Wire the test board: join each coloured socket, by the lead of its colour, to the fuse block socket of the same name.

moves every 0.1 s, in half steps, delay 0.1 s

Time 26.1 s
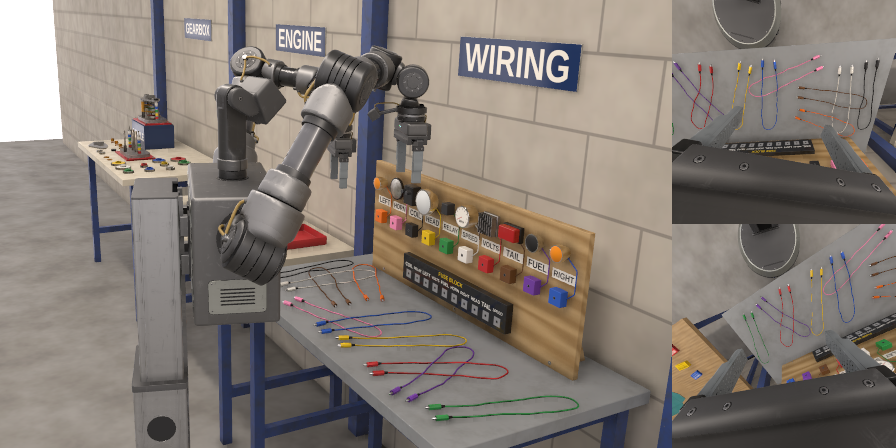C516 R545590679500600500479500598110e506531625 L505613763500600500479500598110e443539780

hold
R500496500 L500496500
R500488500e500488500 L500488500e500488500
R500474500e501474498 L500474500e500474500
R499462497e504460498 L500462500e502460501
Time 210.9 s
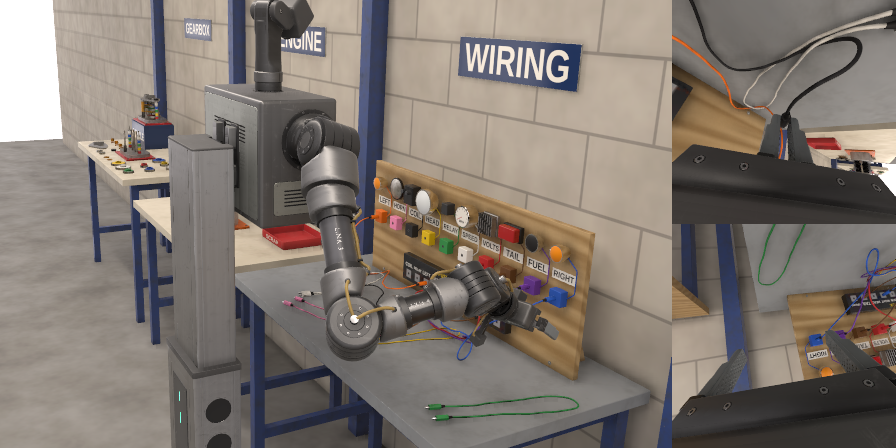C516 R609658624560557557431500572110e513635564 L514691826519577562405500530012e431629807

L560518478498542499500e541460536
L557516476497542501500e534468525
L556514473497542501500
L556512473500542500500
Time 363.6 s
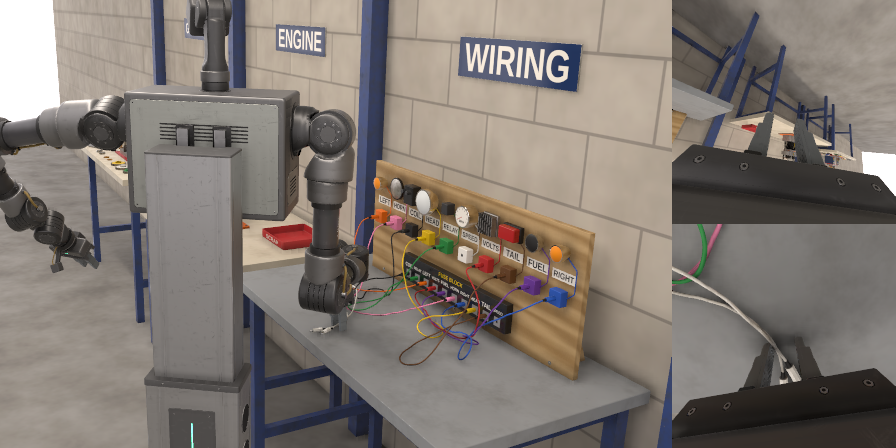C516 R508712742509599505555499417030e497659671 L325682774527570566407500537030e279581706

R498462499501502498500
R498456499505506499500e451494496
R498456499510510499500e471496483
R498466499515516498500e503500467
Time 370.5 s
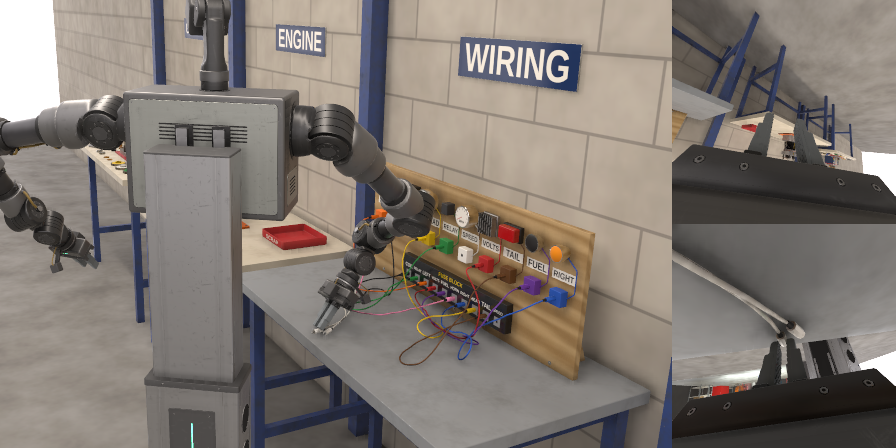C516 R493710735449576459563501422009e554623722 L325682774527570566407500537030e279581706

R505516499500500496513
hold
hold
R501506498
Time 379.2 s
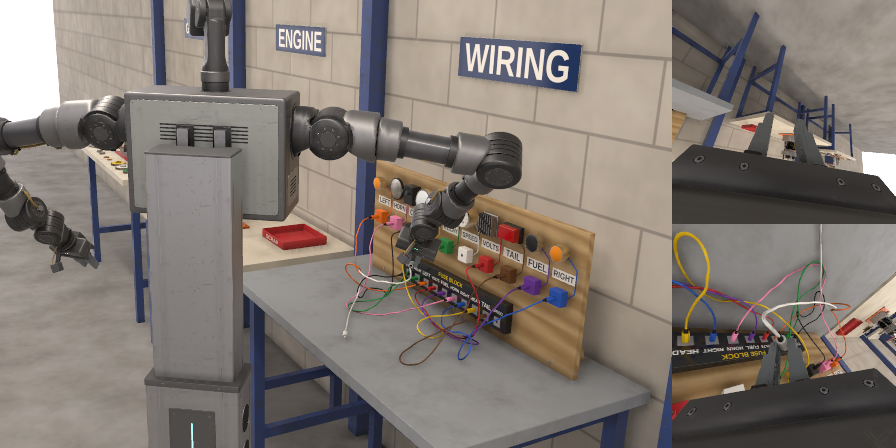C516 R559666752497574567408471528012e594576665 L325682774527570566407500537030e279581706

R537492508502544504500
R539492509502544504500
R537494508502542504500
R537494508502542504500
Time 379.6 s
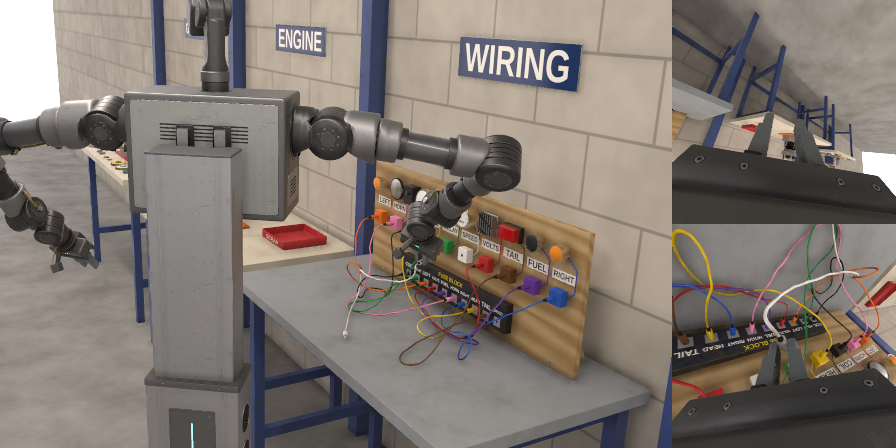C516 R566665753514573567421467552012e593578666 L325682774527570566407500537030e279581706

R537496508503542502500
R540496510503542502500
R545498515503538502500e497520517
R548498522503534502500e497516524
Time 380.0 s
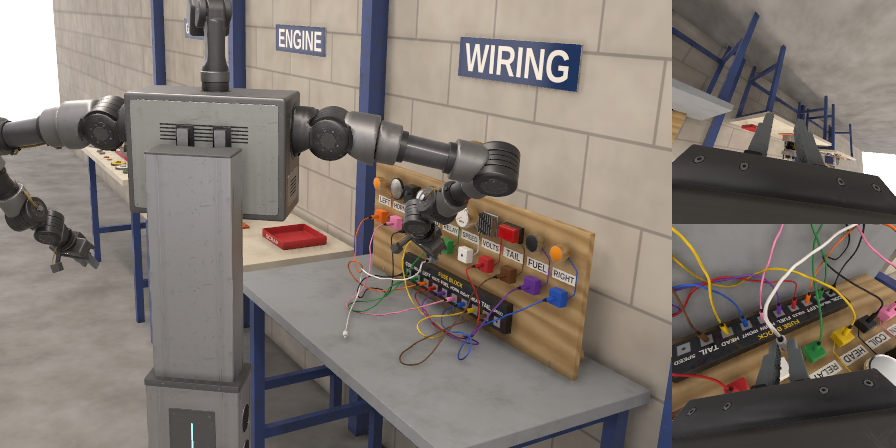C516 R573664755531572562440465572012e593582667 L325682774527570566407500537030e279581706

R549500527502526501500
R545502529502518501500
R534502525
R523502521
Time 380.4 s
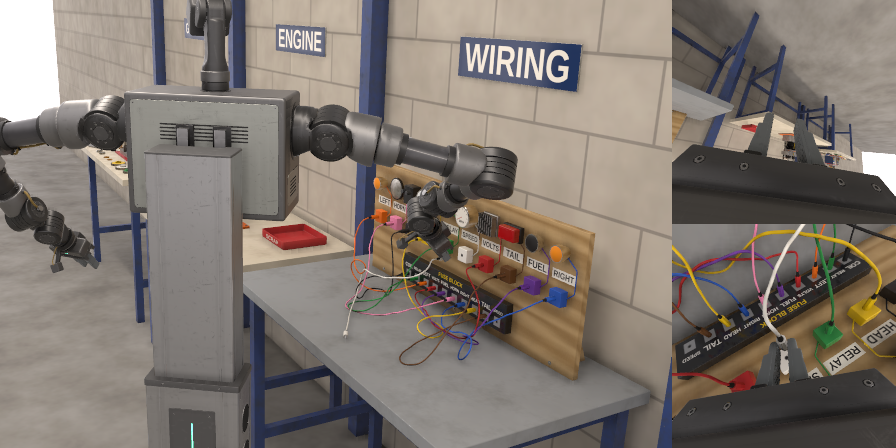C516 R583664760542571556455462581012e592585672 L325682774527571566407500537030e279581706

hold
hold
R500500500
hold
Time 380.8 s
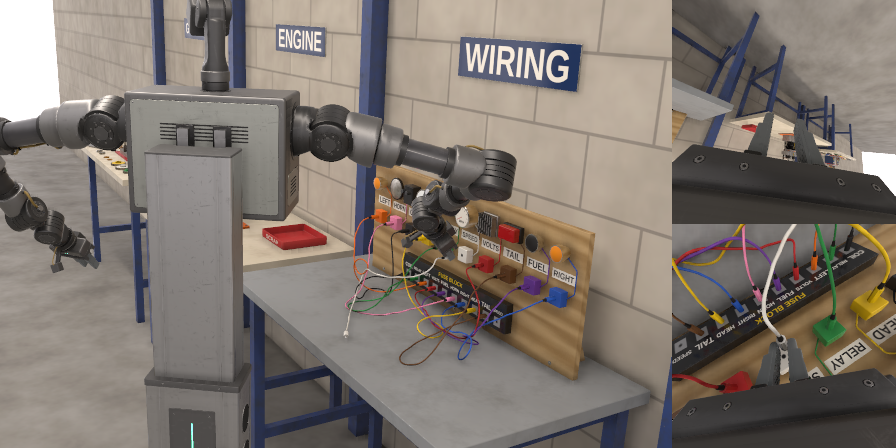C516 R586664763542571556455462581012e592586673 L325682774527570566407500537030e279581706

hold
R505500499501502498500
R512498500
R521498501
R527496502501500498500
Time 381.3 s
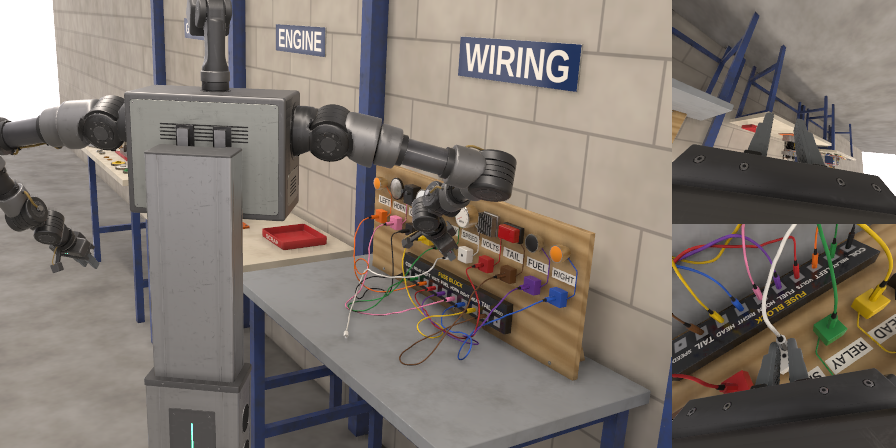C516 R587664763543571556456462581012e592586672 L325682774527570566407500537030e279581706

R527496505
R525498505501502498500
R521498508
R522498511
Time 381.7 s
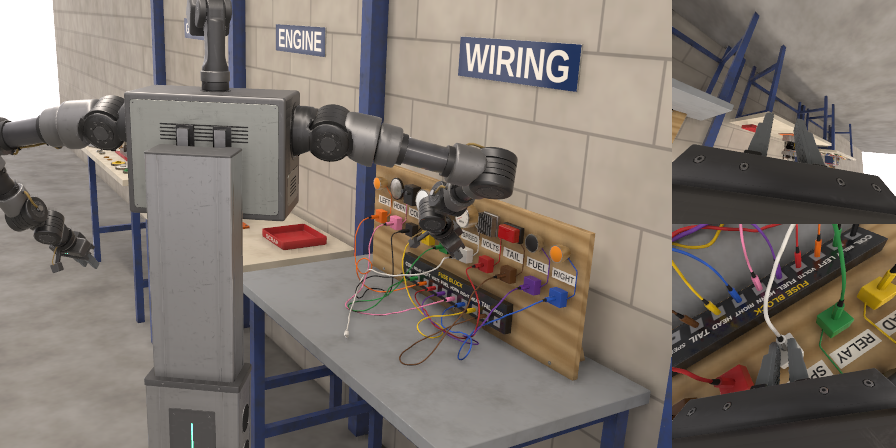C516 R591664763544570556456462581012e592585672 L325682774527570566407500537030e279581706

R527496514
R532496517
R534496518
R532498517
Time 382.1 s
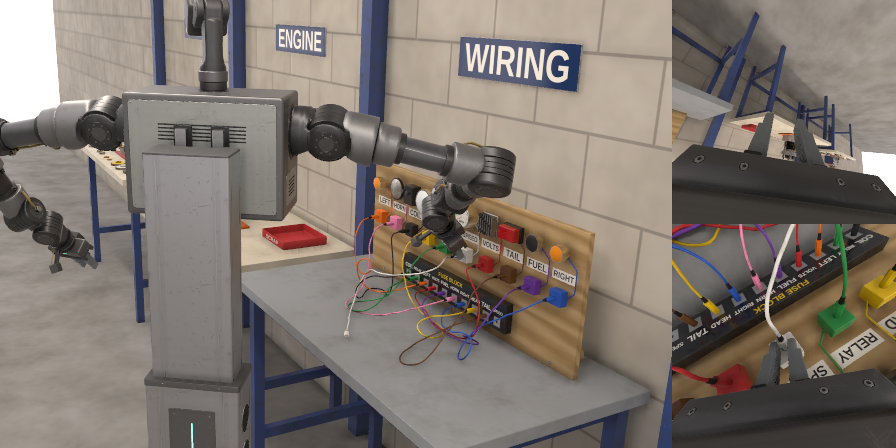C516 R593664764542571556456463581012e592584672 L324682774527570566407500537030e279581706

hold
hold
hold
R515498506
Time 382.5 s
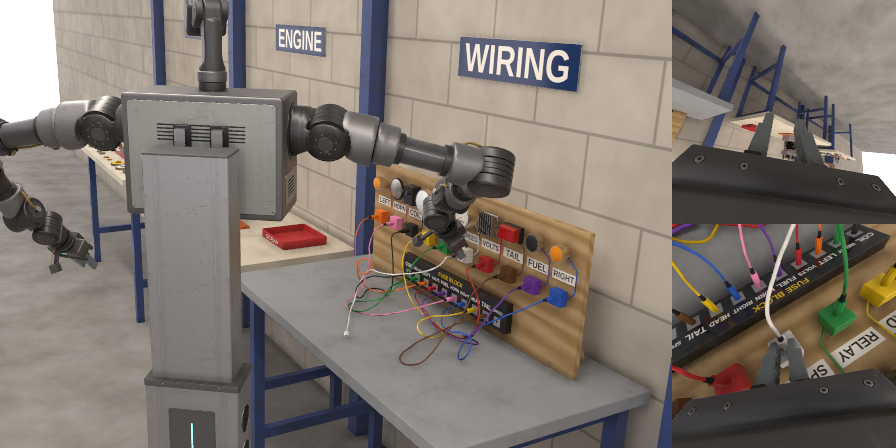C516 R593664764542571556455463581012e592585672 L324682773527570566407500537030e279581706

R501500498
R498500499
hold
R498500499
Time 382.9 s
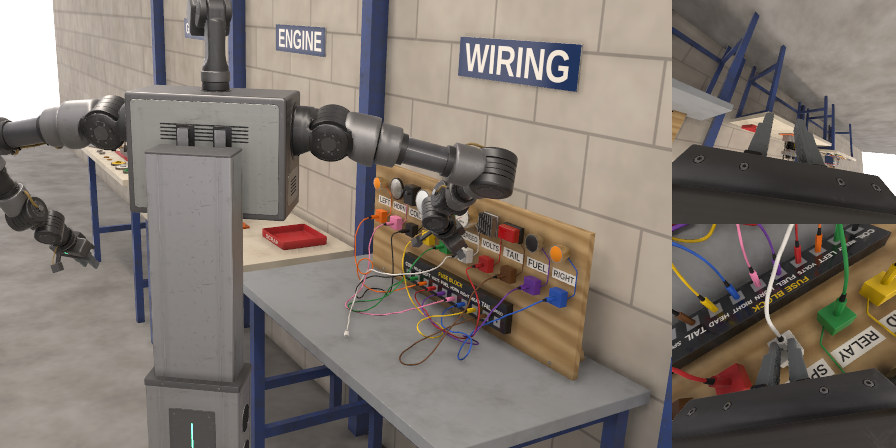C516 R593664764544570556456462581012e592585672 L325682774527571566407500538030e279581706

hold
hold
R498500499500500500518
hold
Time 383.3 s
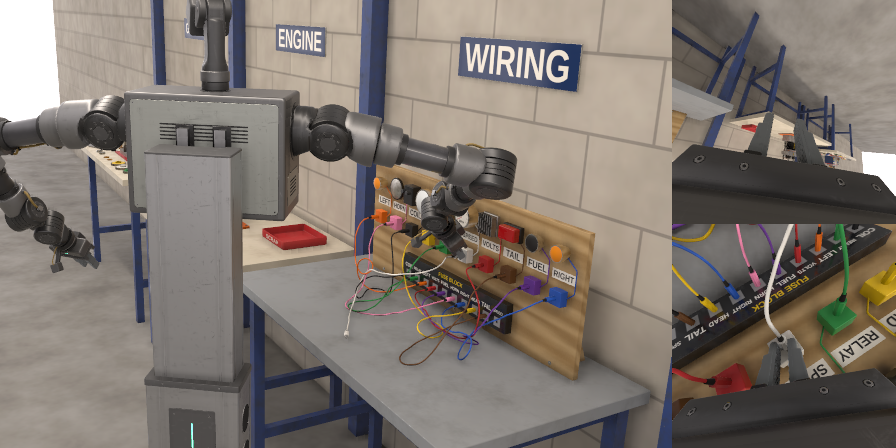C516 R593664764545570556456462582012e592585672 L325682774527571566407500538030e279581706

hold
hold
hold
hold
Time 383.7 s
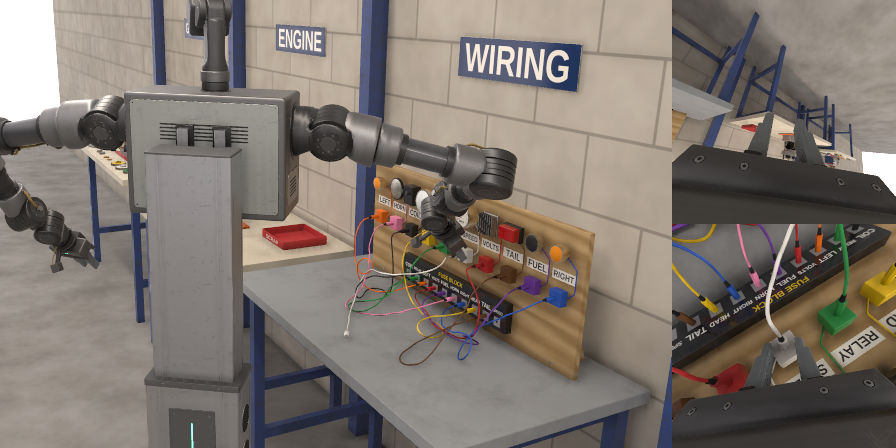C516 R593664764544570556456462581030e592585672 L325682774527570566407500537030e279581706

R498496499
R493492496
R485482491
R470472484500498500500
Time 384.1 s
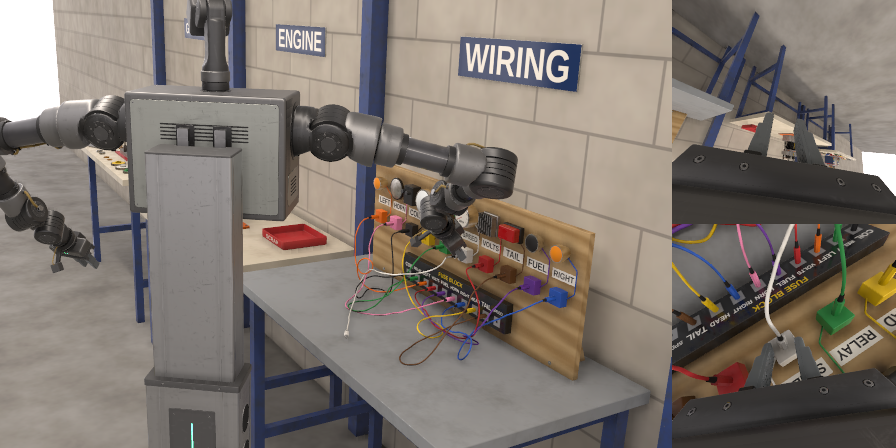C516 R592663764544570556456462582030e592585672 L325682774527571566407500537030e279581706

R458464477498496499500
R449462469497492498500
R445470467495484497500
R448484466493476496500
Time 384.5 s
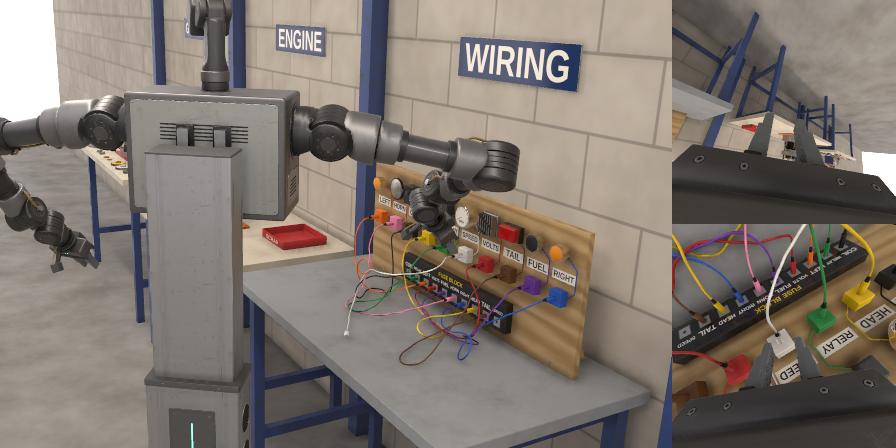C516 R583656759543570557453464580030e593580671 L325682774527570566407500537030e279581706

R453498470491470495500
R459508471491464492500
R462514475492462490500
R464518474492462490500
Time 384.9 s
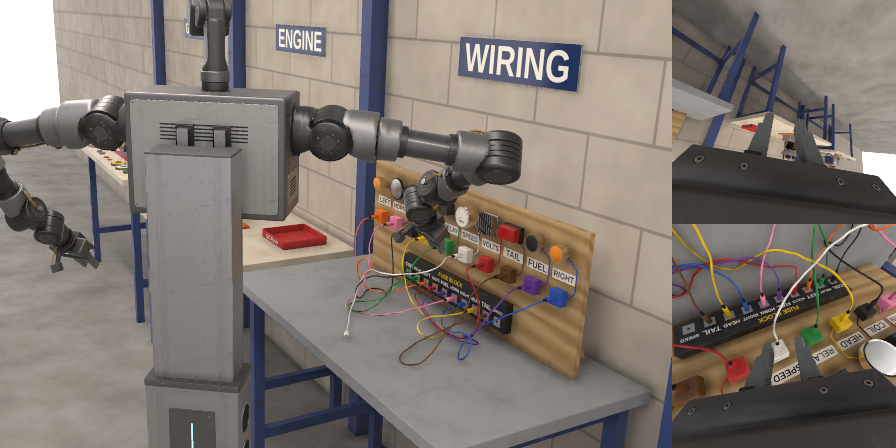C516 R574656753533572561435471570030e594575667 L325682774527570566407500537030e279581706

R462522475492462490500
R464524474494462490500
R466528475496460488500
R467530473496460488500
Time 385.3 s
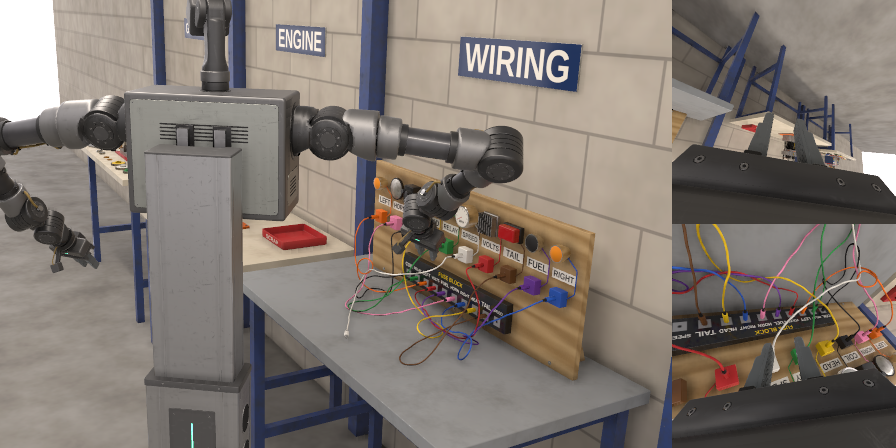C516 R567660748522573565417479552030e594572665 L325682774527570566407500537030e279581706

R464534474497462486500
R464536474498462487500
R464538474500462488500
R465542472500460488500
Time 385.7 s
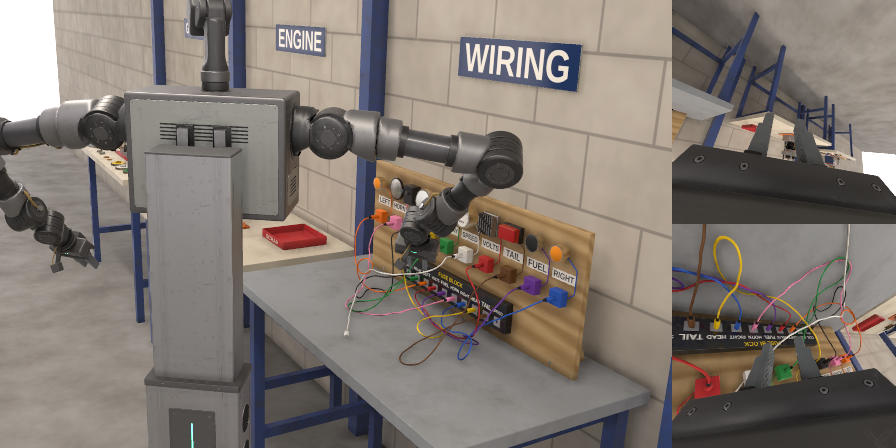C516 R560667743511573568405487529030e594575663 L325682774527570566407500537030e279581706

R461546472501460487500
R461548472503462488500
R463546476503466488500
R469542477503470490500
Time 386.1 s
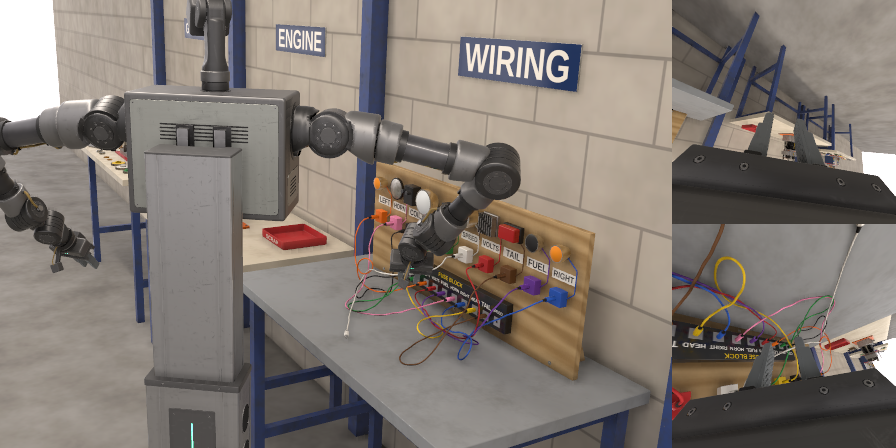C516 R553676737499572570400495503030e593581662 L325682774527570566407500538030e279581706

R475532483502474492500
R485524486500482496500
R490514494501490498500
hold
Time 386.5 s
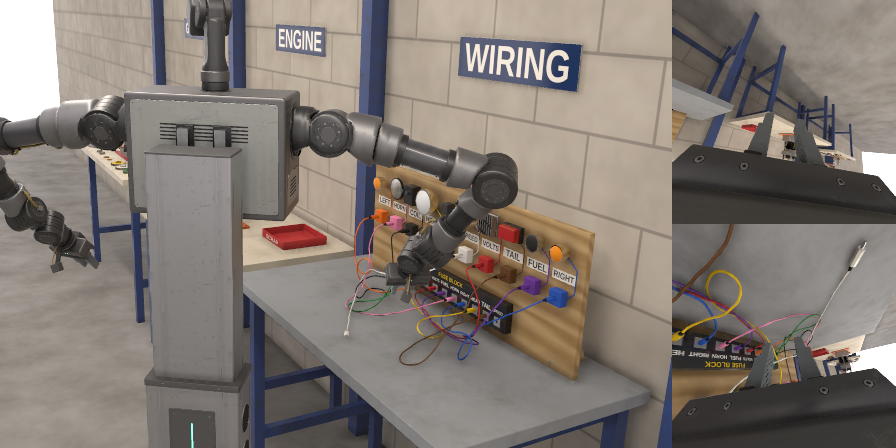C516 R549682734491571570401500488030e591586661 L325682774527570566407500537030e279581706

hold
hold
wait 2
B501500496
B501500489
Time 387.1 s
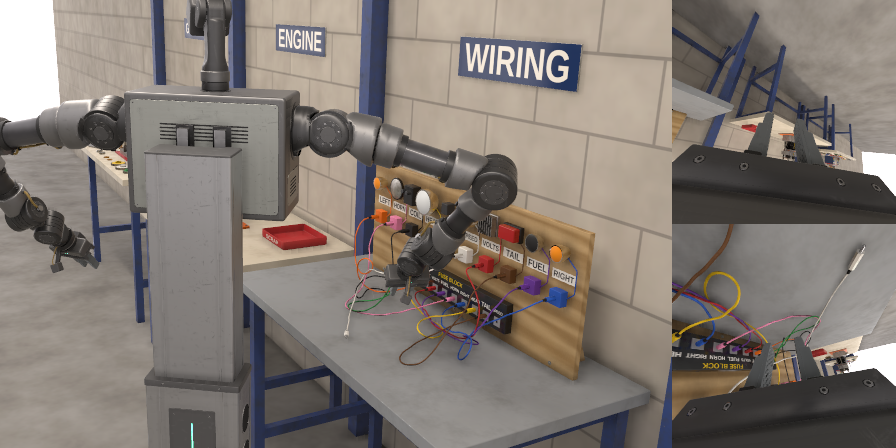C516 R548682734491571570401500487030e591587661 L325682774527570566407500538030e279581706

B502500479
R501500498 L502500501 B503500471
L503498502 B504500463
B505500456
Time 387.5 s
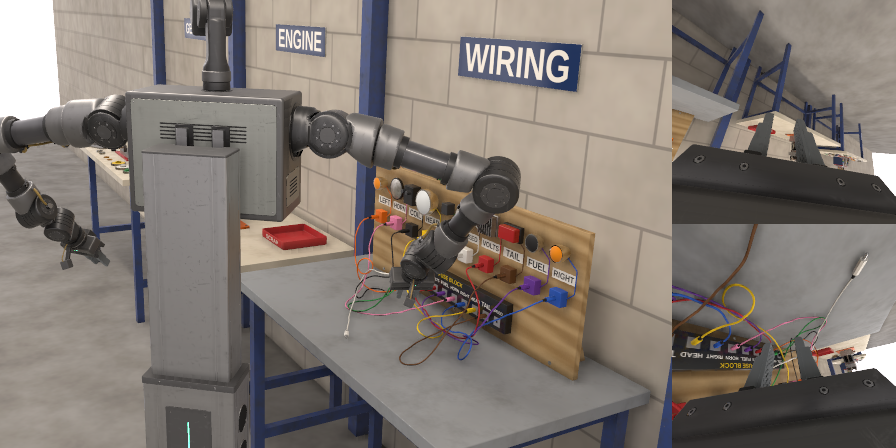C516 R553682727495571571400500494030e591587653 L333682782531570564410500544030e282581715

B506500449
R501500498 B507500442
L502500501 B507500437
B507499432
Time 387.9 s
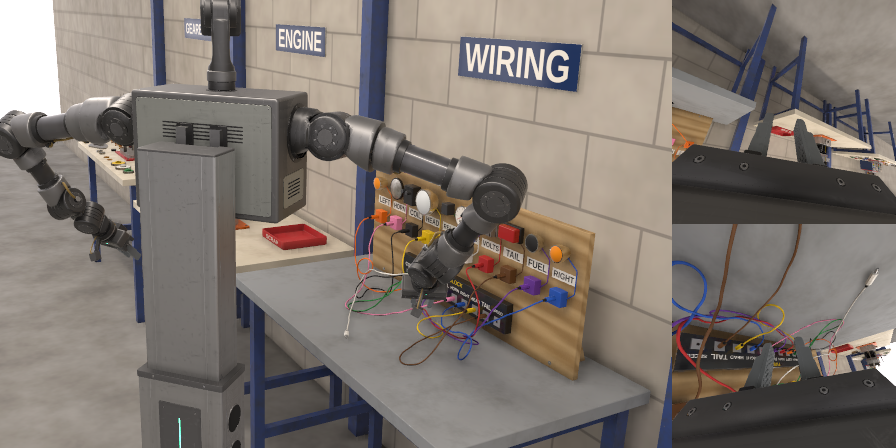C516 R562682710506571570400500509030e589587632 L354682799541570558418500557030e292581739

B508499426
R501500498 B508499422
L502500501 B509499420
B509499416
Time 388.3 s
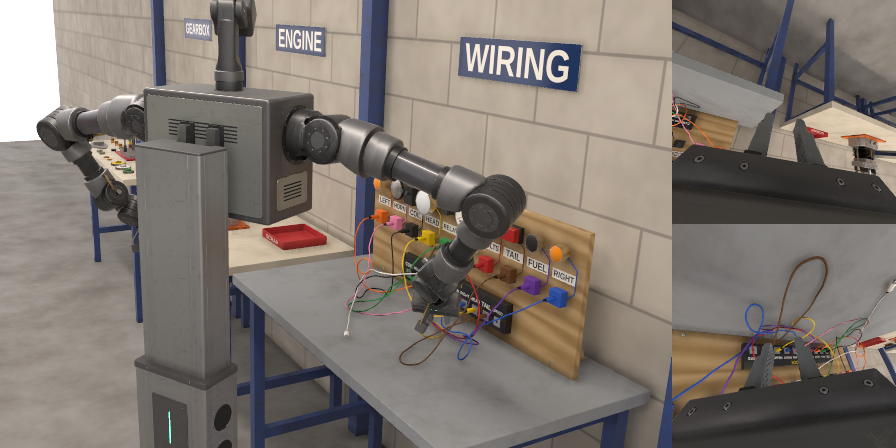C516 R570682684522571567405500531030e580587603 L386682816552570548432500574030e312581770

B509499415
B509499415
B509499416
B509499416
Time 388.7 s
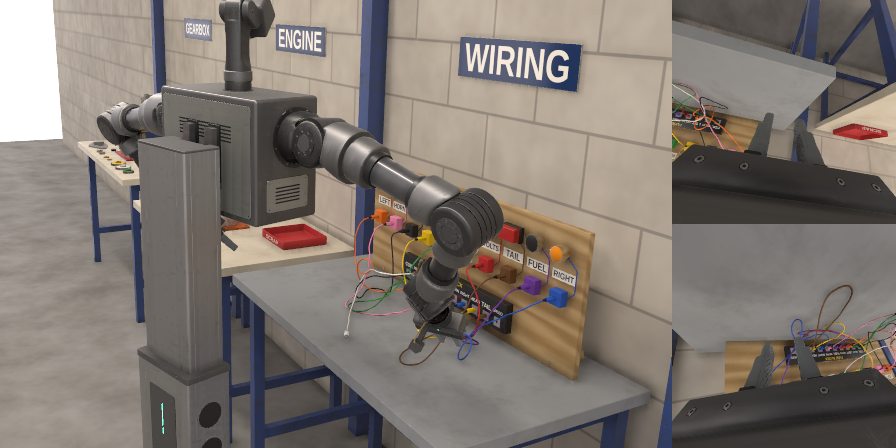C516 R573682653538571560415500553030e561587573 L427682827563571533453500588030e343581800

B509499417
B509499421
B508499426
B508499429
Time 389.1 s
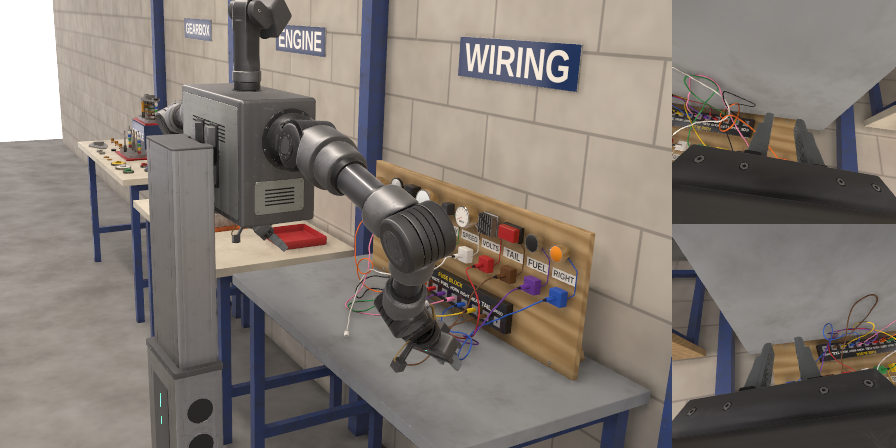C516 R567682624551571549430500572030e537587548 L468682827569571518475500597030e380581822

B507499433
L498500499 B506499440
B506499446
B505499453
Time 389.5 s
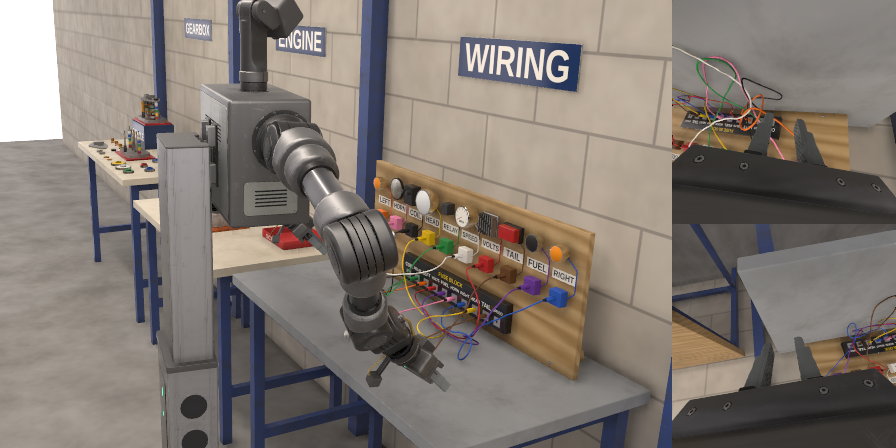C516 R558682601559571539446500584030e513587533 L499682820571571504494500600030e414581832

R502500501 L497500501 B504499460
B503499468
B503499476
R499498502 B502500484
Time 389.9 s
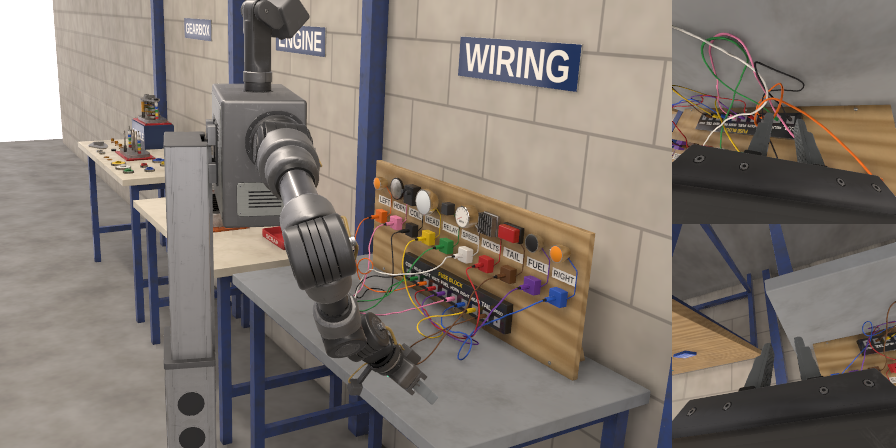C516 R551682590563571532455500589030e497587526 L517682814571571496505500600030e435581835

R501500503 L499500502 B500500493
hold
hold
L497498501
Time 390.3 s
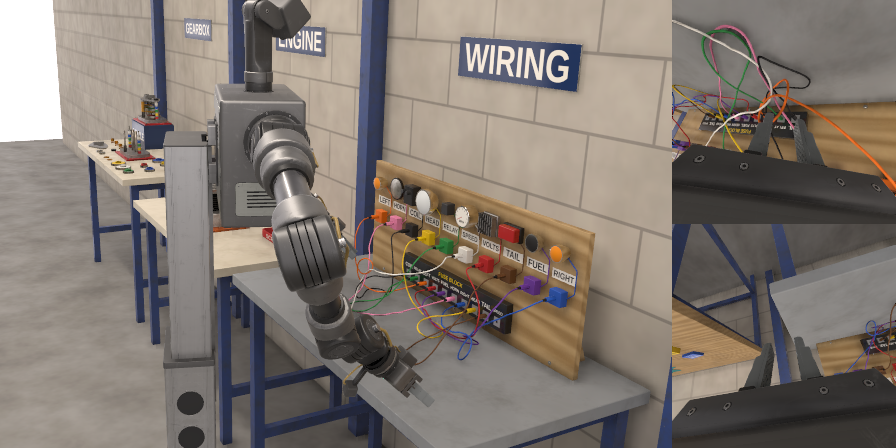C516 R550682588564571531457500590030e493587525 L519682813571571495507500600030e440581835

hold
hold
hold
hold
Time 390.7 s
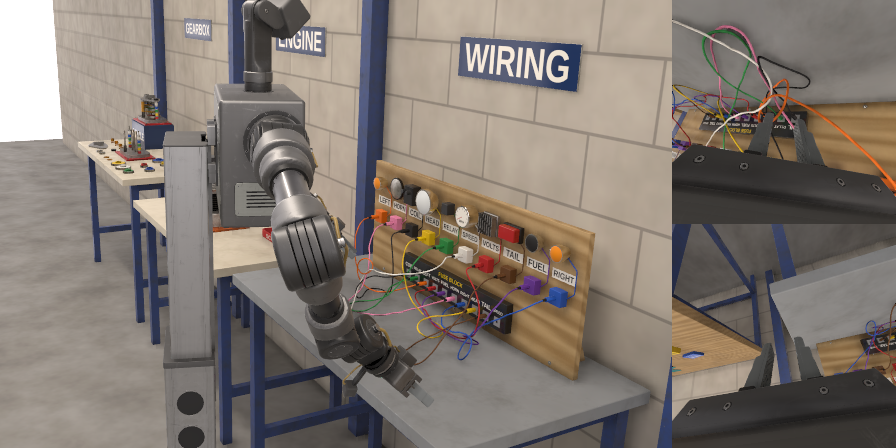C516 R550682588564571530457500590030e493587525 L519682813571571495507500600030e440581835

L499496495500502500500
L498492487500506500500
L499490474500514500500
L499490460501522503500
L497496442501530503500
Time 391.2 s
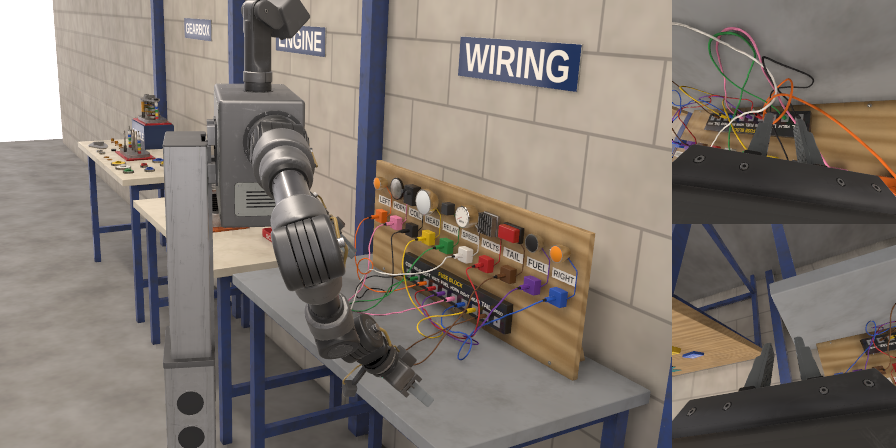C516 R550682588564571530457500590030e493587525 L519681810570570492511500599030e440580836

L495500430501536503500
L495508422499542502500
L495510422499542502500
L493512421501542503500
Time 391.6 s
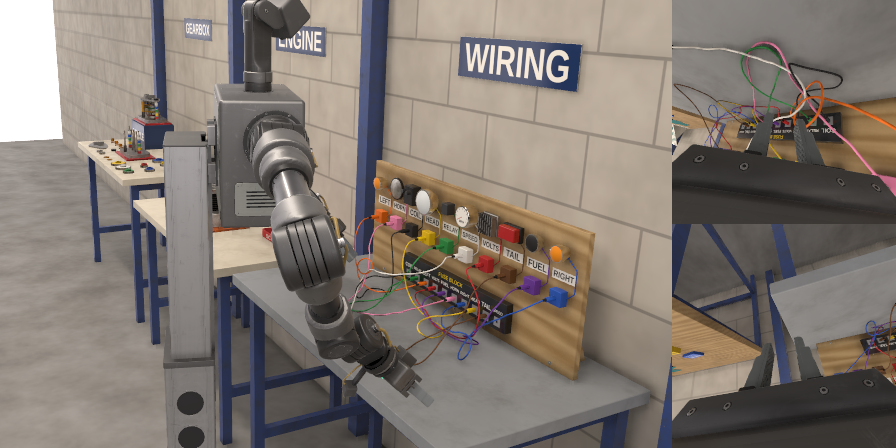C516 R550682588564571530457500590030e493587525 L518680797566572476534500594030e440581836

L493514421501542503500
L493516421502542501500
L495518422502542501500
L495518422501542503500
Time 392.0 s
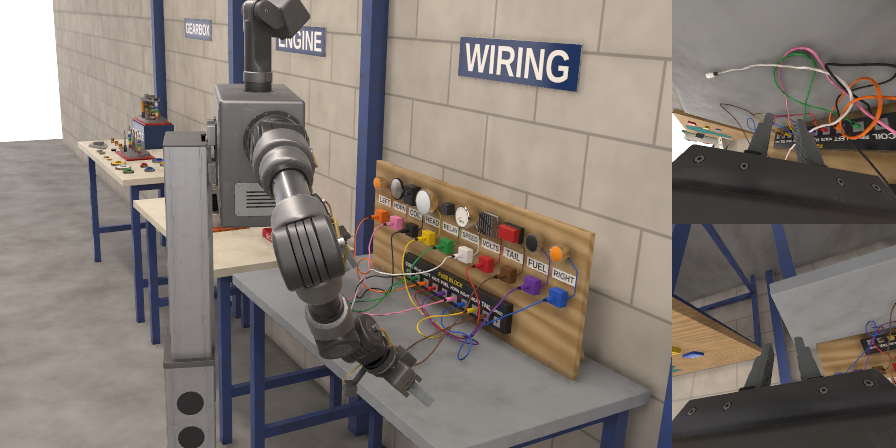C516 R550682588564571530457500590030e493587525 L517683782555573460559500581030e444586835

L495520422501542503500
L493522421501542503500
L493526421503542502500
L493526421503542502500e555544482
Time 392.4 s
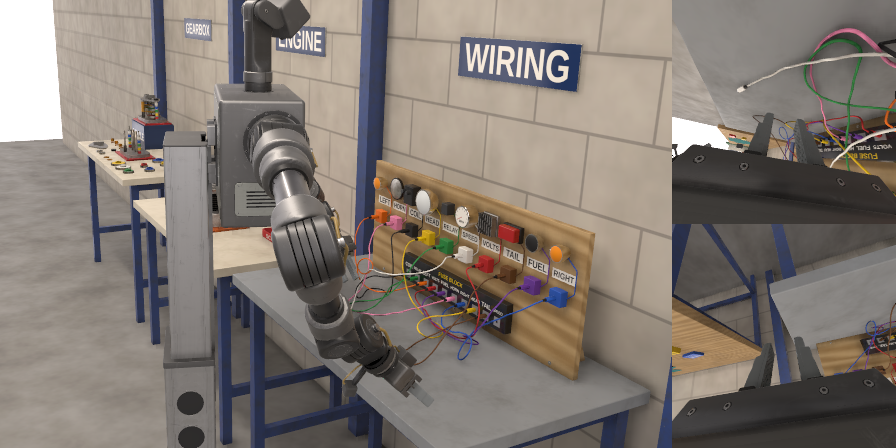C516 R550682588564571530457500590030e493587525 L516687767541574446579500561030e450593833

L493528421503540502500e562544479
L495526422502540501500
L495528422502542501500
L495528422502542501500
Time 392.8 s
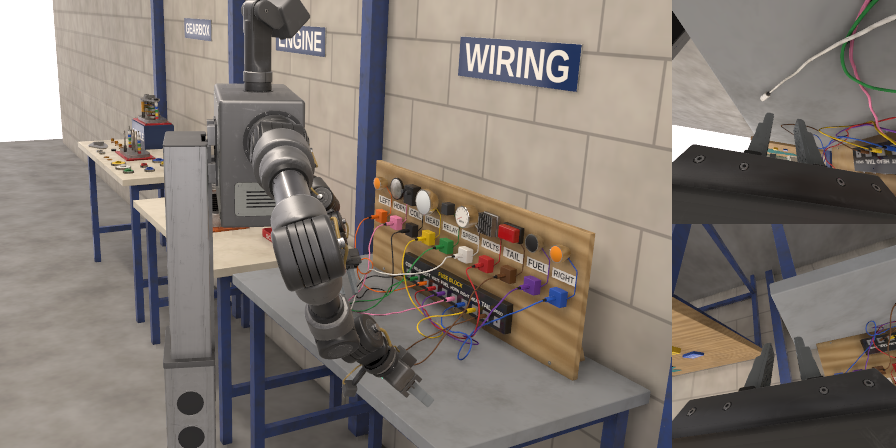C516 R550682588564571530457500590030e493587525 L514693751524575439593500537030e461602829

L492530423503540502500
L494530431503536502500
L495528441502532501500
L497522459500522500500
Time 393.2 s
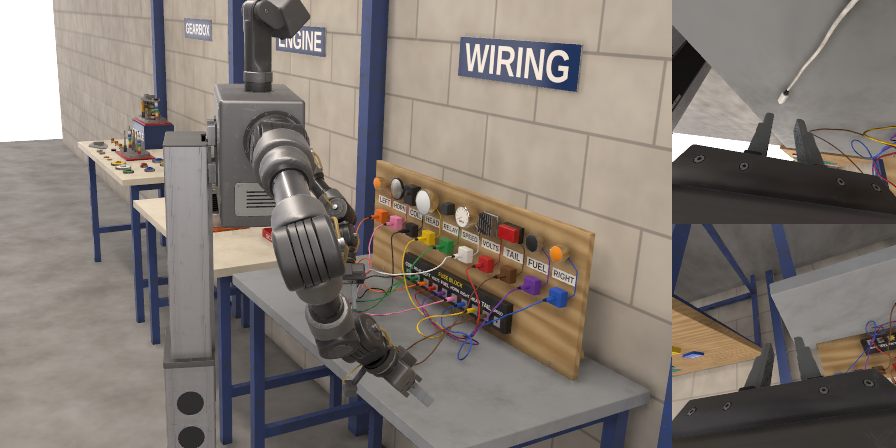C516 R550682588564571530457500590030e493587525 L513698737506576436599500510030e474611821

L496516472500514500500
L500508488503506499500
hold
L499500502
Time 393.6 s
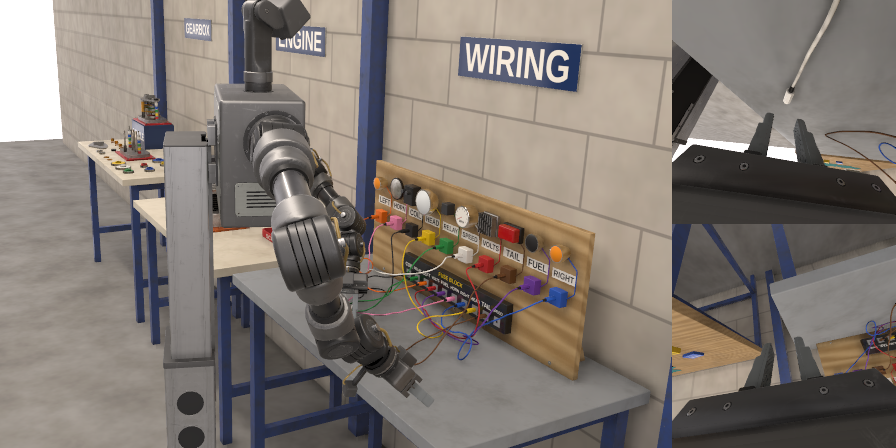C516 R550682588564571530457500590030e493587525 L513702730499576435600500498030e481616816

hold
hold
L500506500
L500514500
L500528500497502501500
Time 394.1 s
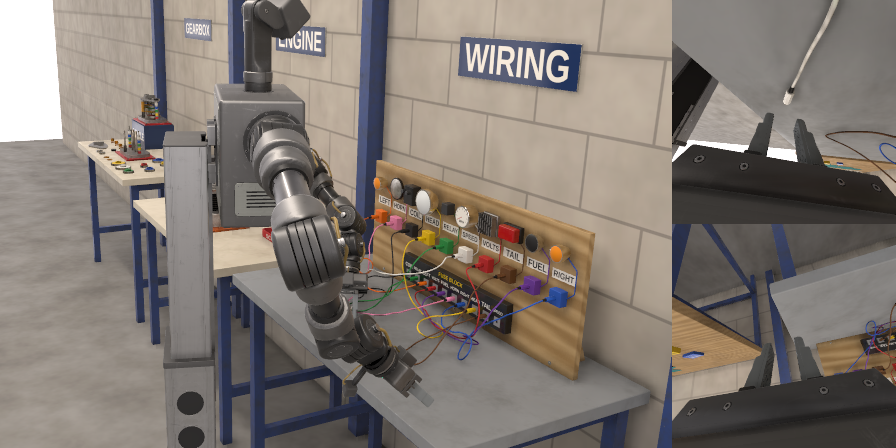C516 R550682588564571530457500590030e493587525 L513702730499577436600500498030e481616816

L500536500
L501538498
L500534500
L500526500
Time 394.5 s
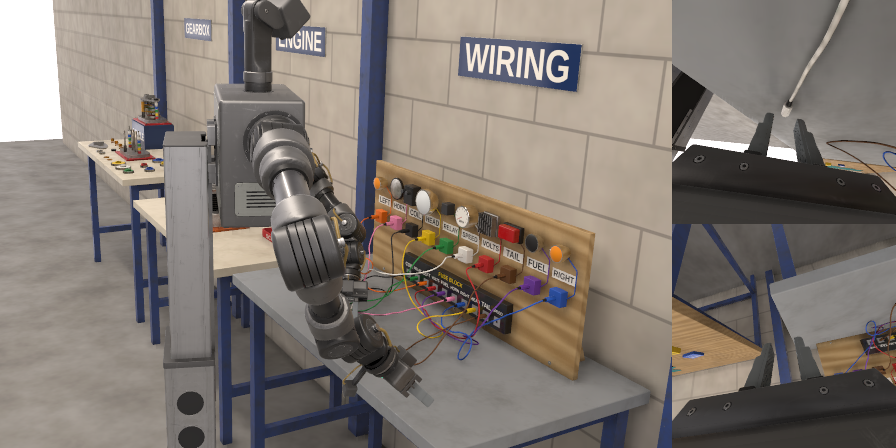C516 R550682588564571530457500590030e493587525 L513708730498576435600500497030e481619814

L500514500
L500506500
hold
hold
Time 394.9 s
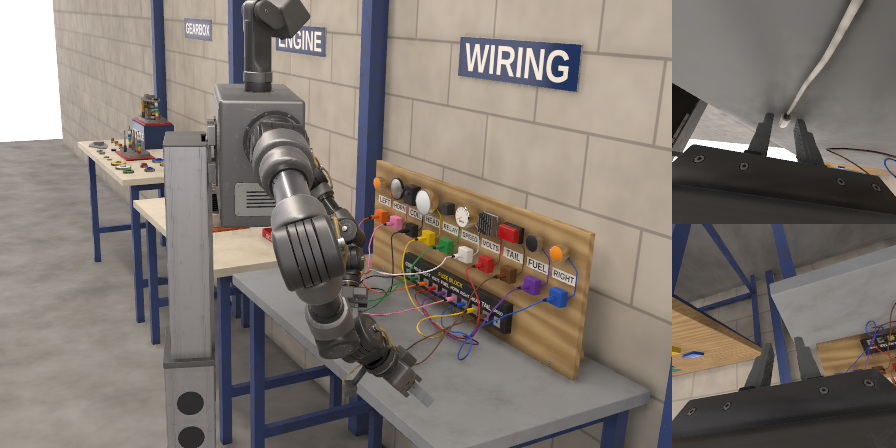C516 R550682588564571530457500590030e493587525 L513712730498576435600500498030e481621812

hold
L500500500500500500470
hold
hold
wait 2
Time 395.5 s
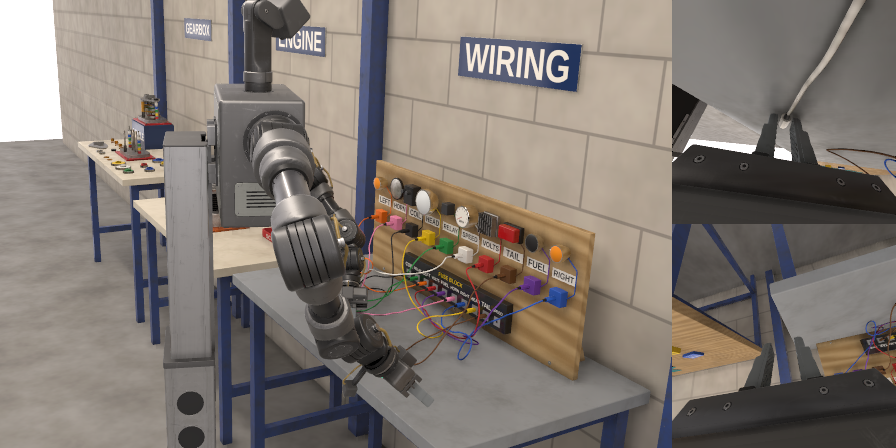C516 R550682588564571530457500590030e493587525 L513712730498576435600500498012e481621812

hold
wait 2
L500490500
L500480500500498500500
L503464499500496500500
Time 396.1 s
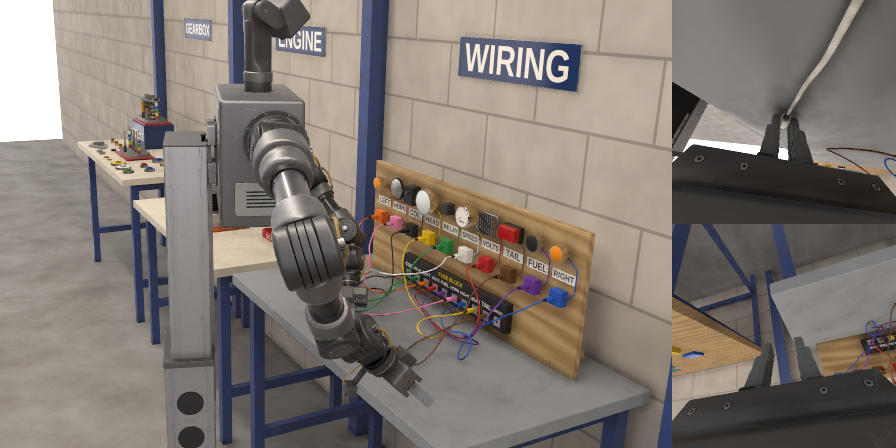C516 R550682588564571530457500590030e493587525 L513711730498576435600500498012e481621812

L507454500500492500500
L518444497500486500500e497474521
L527444493500478500500e496476519
L538450488500470500500
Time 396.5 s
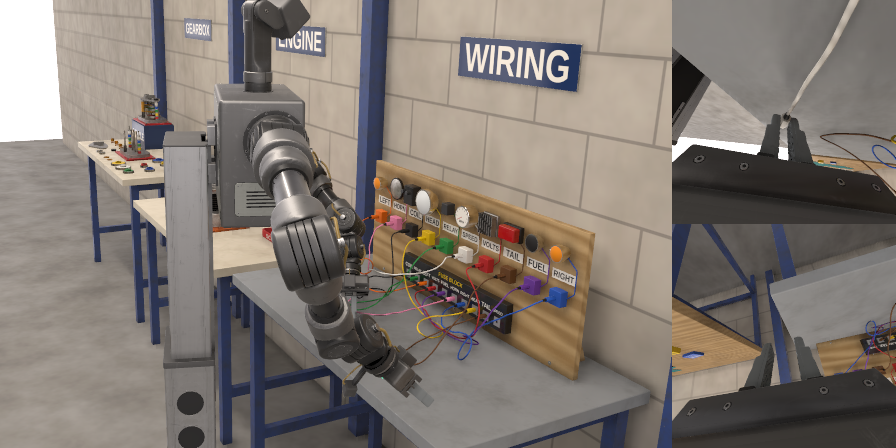C516 R550682588564571530457500590030e493587525 L515702730503576435600500505012e480617816

L545458487500462500500
L548464487498458499500
L548464487498458499500
L549466485500458500500
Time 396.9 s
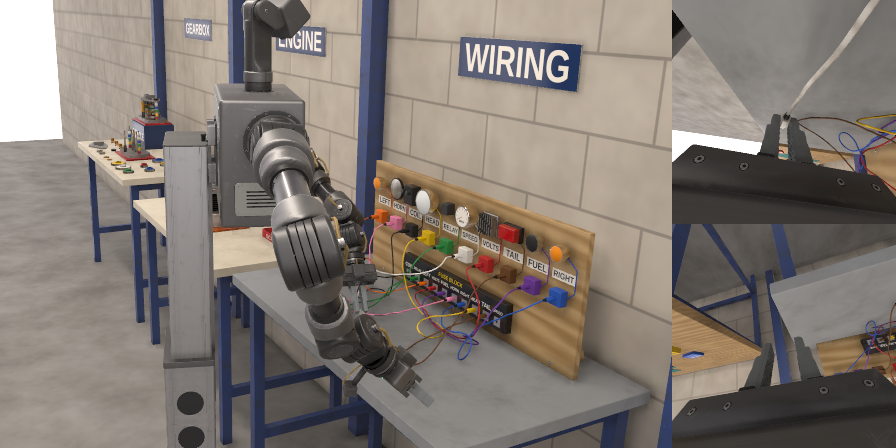C516 R550682588564571530457500590030e493587525 L524694727519576438595500530012e478615817

L549466485500458500500
L549468485500458500500
L548470487500458500500
L549470488500458500500
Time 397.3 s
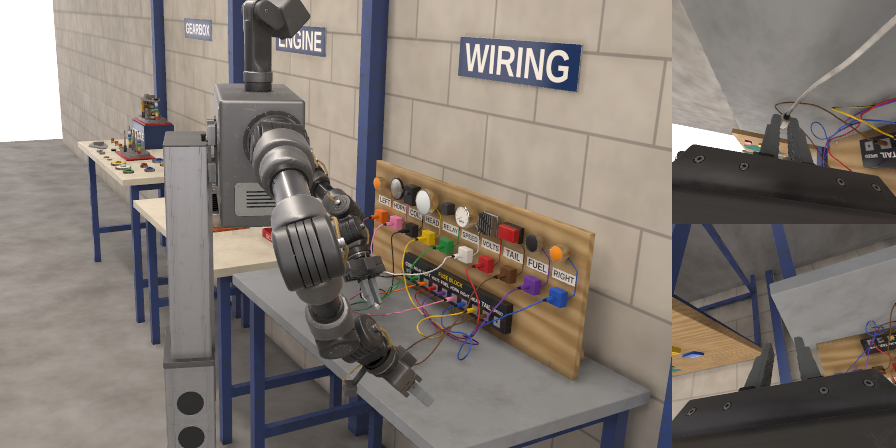C516 R550682588564571530457500590030e493587525 L533687724536576446583500556012e478617816

L548472487500460500500
L550472486500458500500e529516475
L549472485500458500500e535518469
L549474485500458500500e538518467
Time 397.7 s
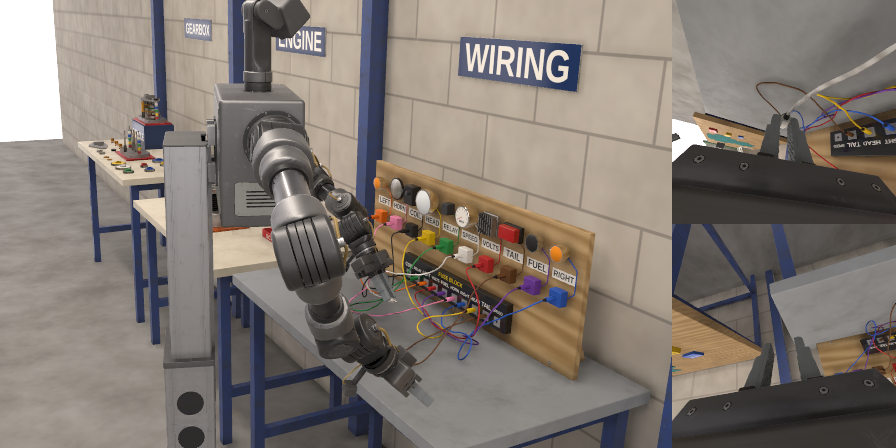C516 R550682588564571530457500590030e493587525 L543682722549576458564501577012e482621812

L548476487500458500500
L549476488500458500500
L549478488500458500500
L548480487500460500500
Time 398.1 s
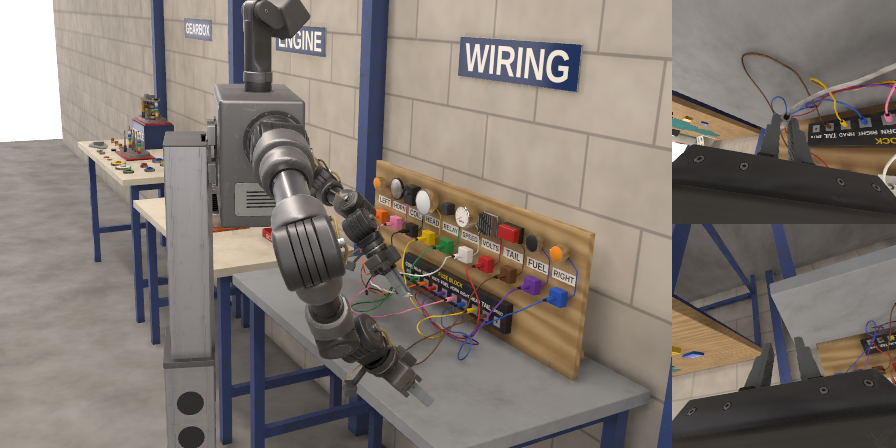C516 R550682588564571530457500590030e493587525 L552677719559576473540501592012e490624804

L549482485502458501500
L549482485502458501500
L549484485500458500500
L548486487500458500500
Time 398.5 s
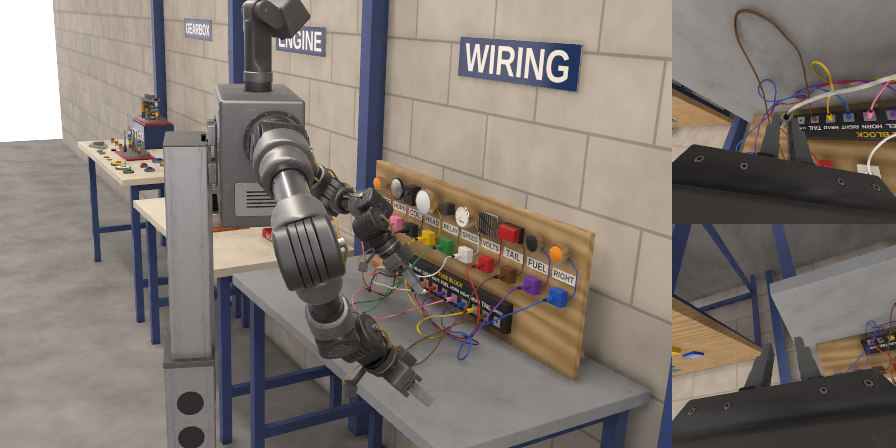C516 R550682588564571530457500590030e493587525 L562673716564577491513501599012e499630790

L547490488502458501500
L545492487502458501500
L545492487502458501500
L545492487500458500500
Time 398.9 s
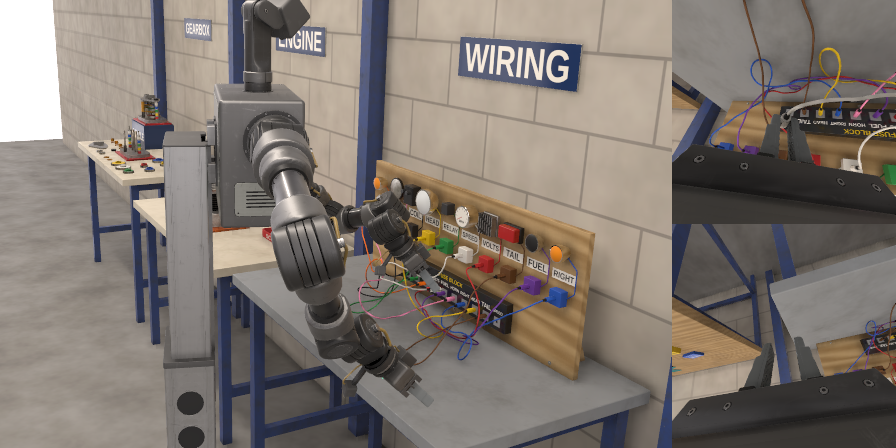C516 R550682588564571530457500590030e493587525 L571671714563577509485501599012e498643766

L545498487500460500500
L542512488500464500500
L537528489500470500500
L536550498500478500500
